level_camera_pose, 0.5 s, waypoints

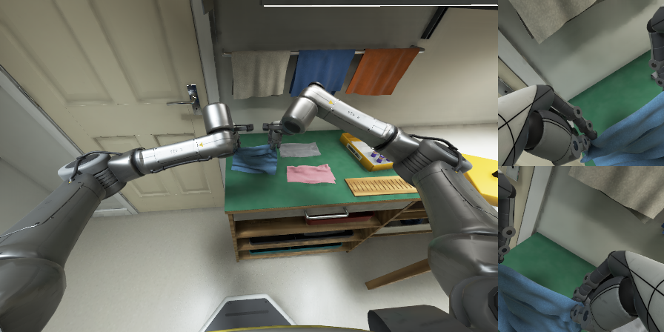R 96 433 538, -10 99 4, -5 -4 100, 0, tips 18 48 132, 26 60 136, 7 56 136, -11 52 131. L -58 433 529, 10 99 5, 8 5 -100, 0, tips 19 -54 131, 32 -58 136, 6 -56 136, -11 -51 132. Base. Head -4 45. Camera 564, 0 72 70, 100 0 0
R524608384490599504495496600000t500500500i500500500m500500500r500500500 L486608382510599505508505400000t500500500i500500500m500500500r500500500 B500500500 E500500

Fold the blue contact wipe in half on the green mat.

R523614396489599504495495600000t502522490i496483493m499490496 L485614394510599506508505400000t502477487i489518492m500511495
